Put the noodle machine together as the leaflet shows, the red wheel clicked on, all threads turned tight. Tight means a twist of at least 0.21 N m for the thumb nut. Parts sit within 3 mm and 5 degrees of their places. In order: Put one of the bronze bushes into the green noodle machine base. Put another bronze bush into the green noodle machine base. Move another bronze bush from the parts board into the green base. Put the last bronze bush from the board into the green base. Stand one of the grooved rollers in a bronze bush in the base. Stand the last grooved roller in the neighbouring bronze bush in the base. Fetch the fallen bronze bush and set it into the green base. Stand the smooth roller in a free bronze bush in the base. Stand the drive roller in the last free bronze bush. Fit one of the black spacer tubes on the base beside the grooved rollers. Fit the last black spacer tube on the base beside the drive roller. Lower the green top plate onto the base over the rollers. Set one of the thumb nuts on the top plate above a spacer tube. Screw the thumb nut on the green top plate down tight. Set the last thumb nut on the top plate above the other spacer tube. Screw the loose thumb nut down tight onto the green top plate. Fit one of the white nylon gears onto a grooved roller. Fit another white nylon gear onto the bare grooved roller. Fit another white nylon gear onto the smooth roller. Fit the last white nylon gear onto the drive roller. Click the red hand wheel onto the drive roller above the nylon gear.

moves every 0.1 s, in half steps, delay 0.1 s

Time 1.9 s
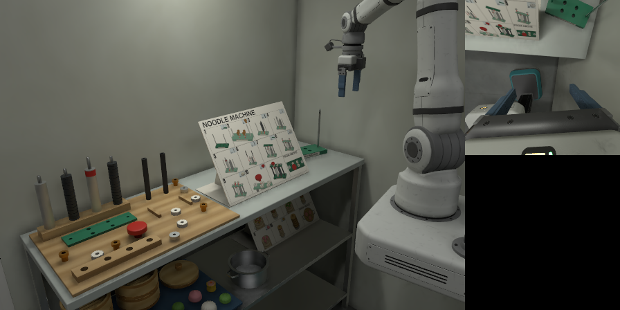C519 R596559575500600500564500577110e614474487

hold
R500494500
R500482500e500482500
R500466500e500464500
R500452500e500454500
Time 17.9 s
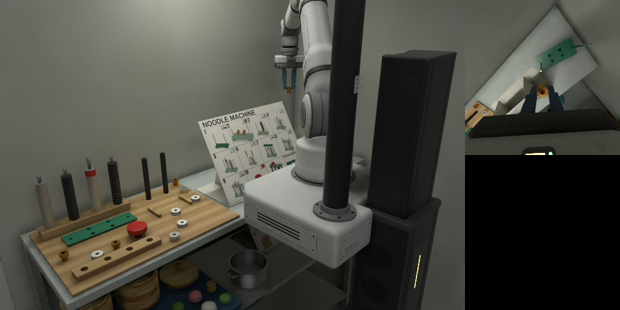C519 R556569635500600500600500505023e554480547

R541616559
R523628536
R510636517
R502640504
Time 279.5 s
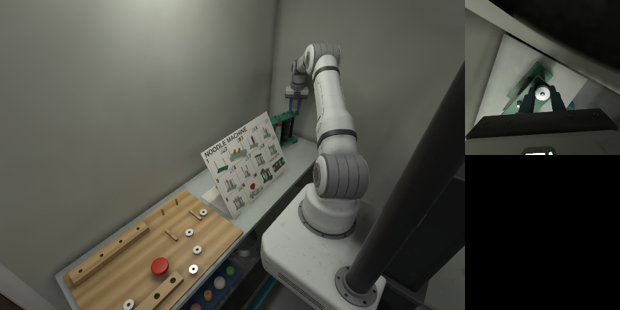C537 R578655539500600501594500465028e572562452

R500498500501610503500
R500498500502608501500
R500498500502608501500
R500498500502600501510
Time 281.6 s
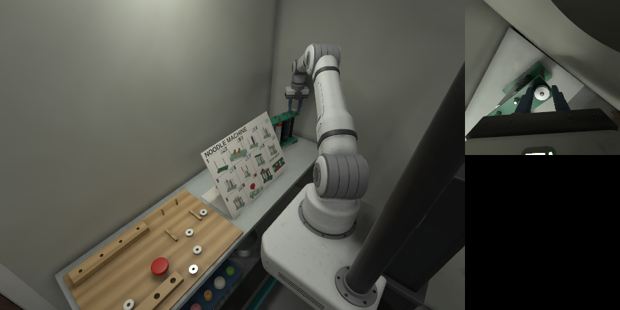C537 R578655539499600501600501504029e572562452

hold
hold
R503500499500508500500
R503500499500544500500
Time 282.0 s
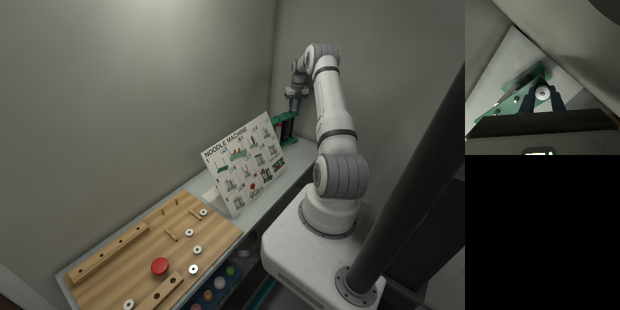C537 R578655539499600500600501504028e572562452

R503500499500584500500
R503500499500606500500
R503500499500610500500
R502500501500608500500
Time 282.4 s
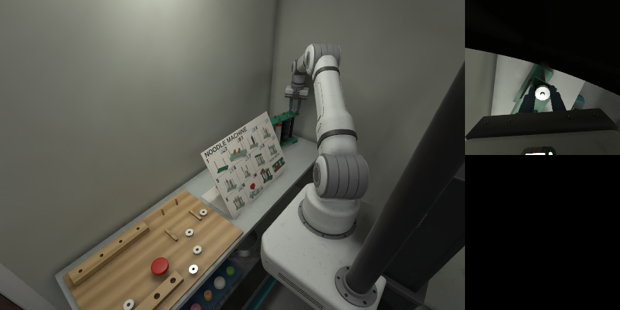C537 R578655539500600501585501447028e572562452

R502500501500608500500
R500500500502608501500
R500500500502602501510
R500500500502564501509
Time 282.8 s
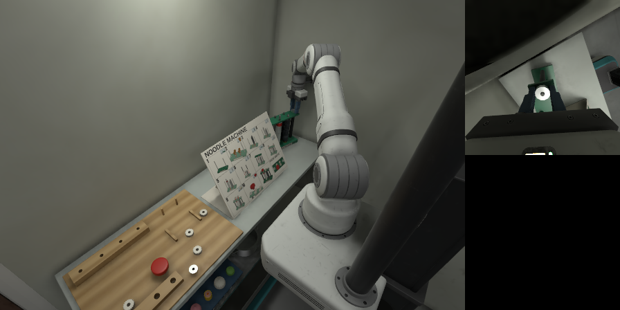C537 R578655538500600500514500401028e572562452

R499500502502524501500
R499500502500504500500
R500500500500494500500
R500500500500456500500
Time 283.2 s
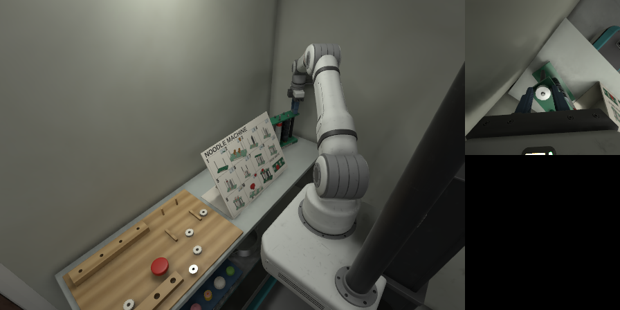C537 R578655539500600501504501400037e572562452

R500498500500416500500
R500498500500396500500
R500500500500392500500
R500500500500392500500
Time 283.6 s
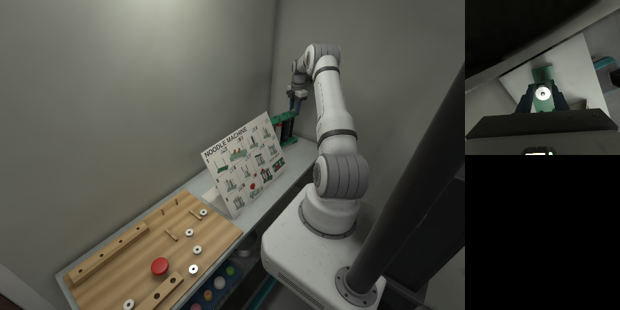C537 R578655539499600501567501426037e572562452

R500500500500392500500
R500500500501392498500
R500500500501400498463
R500498500500436500500
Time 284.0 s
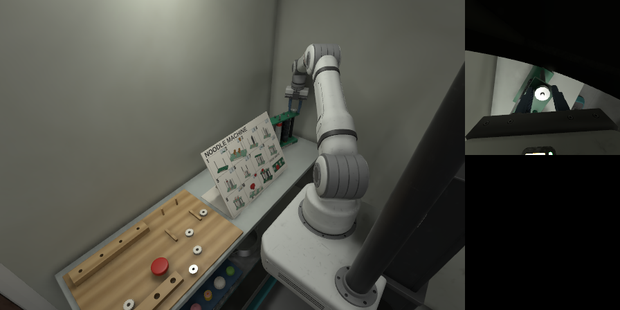C537 R578655539500600501599501484037e572562451

R500498500500474500500
hold
R503500499500508500500
R503500499500544500500
